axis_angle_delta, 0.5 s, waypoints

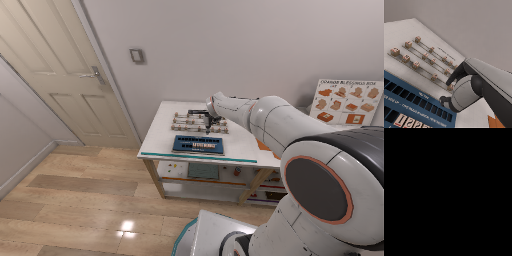R 590 236 79, -2 -1 -100, 99 17 -2, 23, tips 21 35 176, 21 98 178, 9 61 102, -14 57 93, -31 57 83. Base. Camera 20 179 633, 69 19 -70, 27 -96 0

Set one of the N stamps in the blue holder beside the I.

position: 13.2 -6.0 -0.6; rotation: 0.06 -0.84 0.54 1.7; gripper: 2.3; thumb: 0.0 0.0 0.0; index: 0.0 -0.1 0.0; middle: 0.0 0.0 0.3; ring: 0.0 -0.1 0.1; little: 0.1 -0.1 0.1
base: 0.0 0.0 0.0
